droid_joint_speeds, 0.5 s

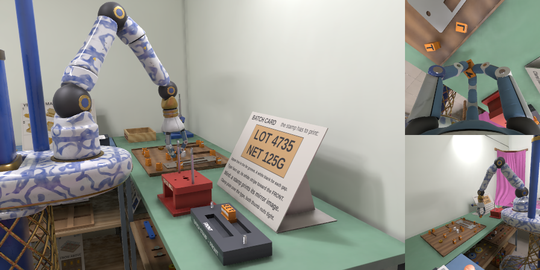R joints -44 30 -20 122 21 26 80, 422 178 101, 8 2 -100, 31 -95 0, 15, tips 0 -18 146, 8 5 142, -16 9 146. Torso joints 577. Base. Camera 98 -1133 422, 31 93 -18, 95 -32 -3

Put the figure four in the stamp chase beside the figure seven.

[0.52, -0.04, -0.16, -0.13, 0.13, 0.20, -0.11, 1.00, 0.000, 0.000, 0.000, 0.000, 0.000, 0.000, 0.000, 0.000, 0.000, 0.000, 0.000, 0.000, 0.000]
